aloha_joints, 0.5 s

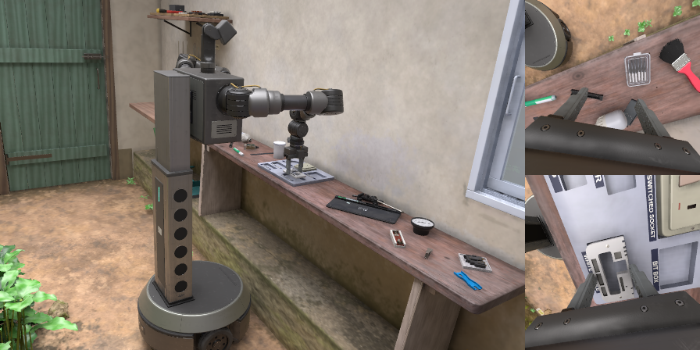R joints 93 22 -112 115 -69 -6 91, 438 -155 853, -1 0 -100, 100 0 -1, 59. L joints 123 72 -136 96 -75 8 -103, 423 578 928, 0 -1 -100, 57 82 -1, 84. Torso joints 729. Base. Camera -750 -1730 1516, 51 79 -33, 85 -52 6
[2.149, 1.257, -2.380, 1.681, -1.300, 0.148, -1.803, 0.76, 1.625, 0.382, -1.959, 2.012, -1.212, -0.103, 1.597, 0.54, 0.729, 0.000, 0.000, 0.000]

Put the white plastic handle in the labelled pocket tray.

[1.927, 1.288, -2.271, 1.400, -1.237, 0.152, -1.671, 0.76, 1.618, 0.386, -1.962, 2.009, -1.207, -0.111, 1.589, 0.49, 0.729, 0.000, 0.000, 0.000]
